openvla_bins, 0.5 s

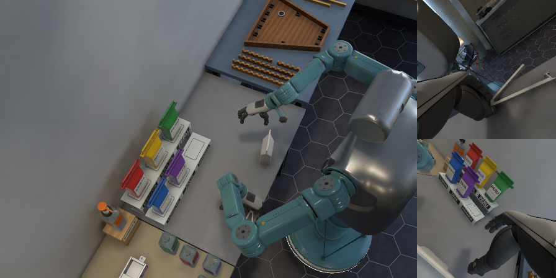R 188 -72 1638, 3 50 87, -99 -13 10, 82, tips 15 -2 124, 21 95 126, 4 96 125. L 183 297 1663, 6 49 87, -96 -20 17, 10, tips 15 -32 125, 22 -61 126, 5 -54 126. Base. Camera 1641, -6 -45 -89

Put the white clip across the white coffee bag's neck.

128 128 128 128 128 128 218 128 128 128 128 128 128 128 128 128 127 123 118 128 128 128 0 129 113 123 127 138 124 128 129 126 128 128 128
